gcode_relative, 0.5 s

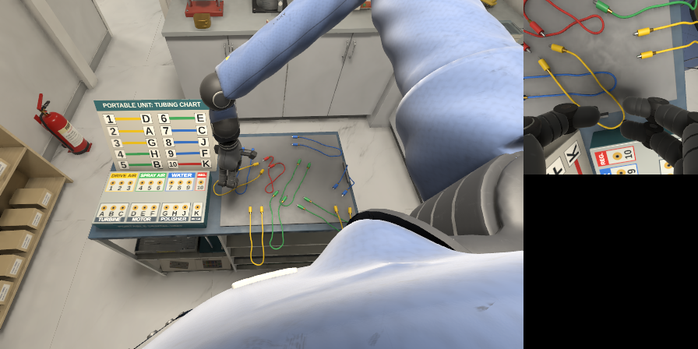R 584 -143 131, -1 1 -100, -77 64 1, 24, tips 0 -24 159, 15 22 160, -15 22 160. Base. Head -25 58. Camera 120 -35 898, 47 -22 -85, -43 -90 0

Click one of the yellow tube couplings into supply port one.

G91 G1 X3.7 Y-45.0 Z-29.3 A-0.1 B-0.3 C36.8 S23.3
